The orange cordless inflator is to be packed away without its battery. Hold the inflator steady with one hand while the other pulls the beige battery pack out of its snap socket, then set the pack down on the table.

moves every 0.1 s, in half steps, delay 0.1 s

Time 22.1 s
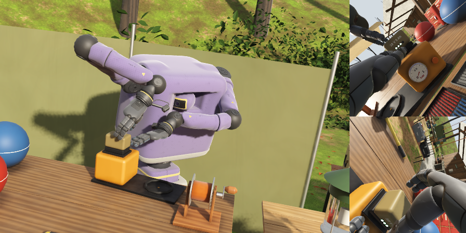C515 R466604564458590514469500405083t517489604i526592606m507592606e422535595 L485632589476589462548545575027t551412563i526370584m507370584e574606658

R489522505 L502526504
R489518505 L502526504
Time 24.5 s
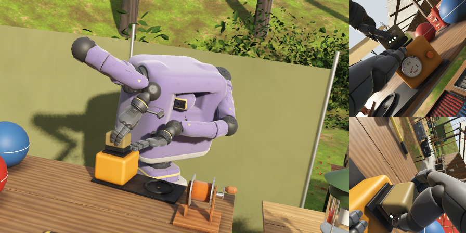C515 R463607565459590514469500405053t518508606i526576607m507577607e419537595 L485637589472586458546551573028t551412563i526368581m507368581e573613661

R501462502 Li500519518m500519518
R501462502 Li500519518m500519519
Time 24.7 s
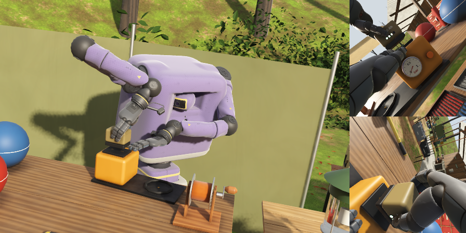C515 R463604565459590514469500405053t518508606i526576607m507577607e419536597 L485637589472586458546551573028t551412563i526368582m507368582e573613661

R501466502e504482509 Li500520519m500520519
R501474502e509476509
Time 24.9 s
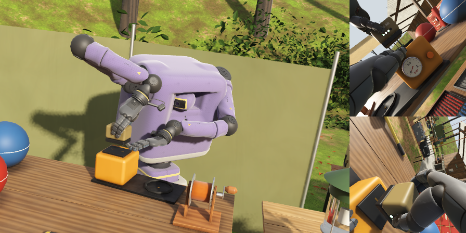C515 R463601565459590514469500405053t518508606i526576607m507577607e418534598 L485637589472586457546551573027t551412563i526369583m507369583e573613661

R501482502e511478508 Li500521519m500521519
R501488502e508490503 Li500520518
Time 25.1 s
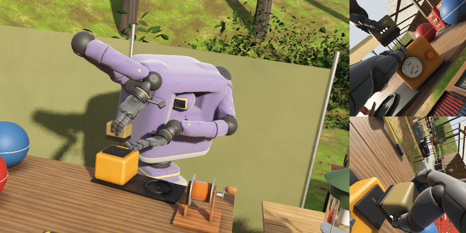C515 R463599565459590514469500405053t518508606i526576607m507577607e419532599 L485637589472586457546551573027t551412563i526369583m507369583e573612661

Re504496500
Li500521518
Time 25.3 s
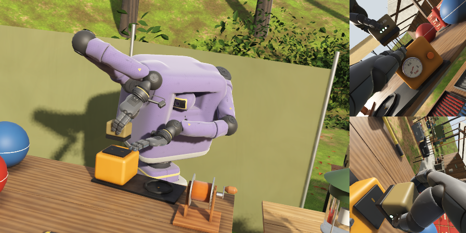C515 R463599565459590514469500405053t518508606i526576607m507577607e419532599 L485637589472586457546551573027t551412563i526369583m507369583e573613661

Lm500521518
Li500521518
Li500521518m500521518
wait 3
R476494505498504501500e483504510 L509508509
